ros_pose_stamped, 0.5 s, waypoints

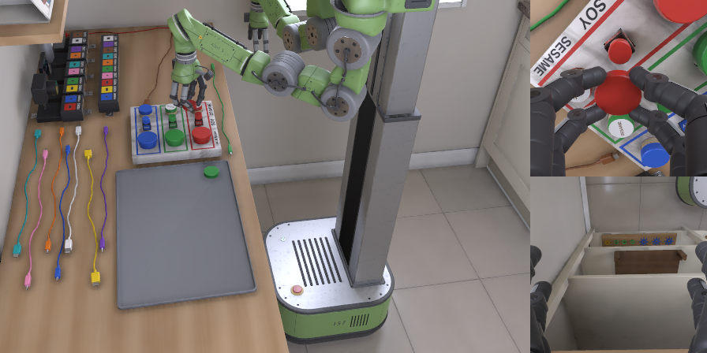R 188 -543 -4, 0 0 -100, 0 100 0, 126, tips 18 -74 147, 18 74 147, -18 74 147, -18 -74 147. L 479 -65 91, -1 1 -100, 68 73 0, 18, tips 20 16 146, 18 -18 146, -18 -18 146, -18 17 145. Base. Camera 551 1483 1157, -15 -74 -66, -98 17 3
right_pose: {position: {x: 0.1876, y: -0.5430, z: -0.0044}, orientation: {x: 0.000, y: -1.000, z: 0.000, w: 0.001}}
right_gripper: {position: 0.1261}
right_thumb: {thumb_x: 0.0184, thumb_y: -0.0738, thumb_z: 0.1467}
right_index: {index_x: 0.0184, index_y: 0.0737, index_z: 0.1467}
right_middle: {middle_x: -0.0184, middle_y: 0.0737, middle_z: 0.1467}
right_ring: {ring_x: -0.0184, ring_y: -0.0737, ring_z: 0.1467}
left_pose: {position: {x: 0.4786, y: -0.0653, z: 0.0909}, orientation: {x: -0.367, y: -0.930, z: -0.004, w: 0.006}}
left_gripper: {position: 0.0179}
left_thumb: {thumb_x: 0.0195, thumb_y: 0.0158, thumb_z: 0.1457}
left_index: {index_x: 0.0184, index_y: -0.0181, index_z: 0.1456}
left_middle: {middle_x: -0.0184, middle_y: -0.0183, middle_z: 0.1456}
left_ring: {ring_x: -0.0184, ring_y: 0.0173, ring_z: 0.1452}
base: {forward: 0.0000, left: 0.0000, turn_left: 0.000}

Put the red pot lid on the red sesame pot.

right_pose: {position: {x: 0.1875, y: -0.5419, z: -0.0037}, orientation: {x: 0.000, y: -1.000, z: 0.000, w: 0.000}}
left_pose: {position: {x: 0.4567, y: -0.1103, z: 0.0726}, orientation: {x: -0.431, y: -0.903, z: -0.004, w: 0.003}}
left_gripper: {position: 0.0024}
left_thumb: {thumb_x: 0.0173, thumb_y: -0.0065, thumb_z: 0.1346}
left_index: {index_x: 0.0204, index_y: 0.0139, index_z: 0.1286}
left_middle: {middle_x: -0.0164, middle_y: 0.0138, middle_z: 0.1286}
left_ring: {ring_x: -0.0164, ring_y: -0.0137, ring_z: 0.1302}
base: {forward: 0.0000, left: -0.0003, turn_left: 0.000}
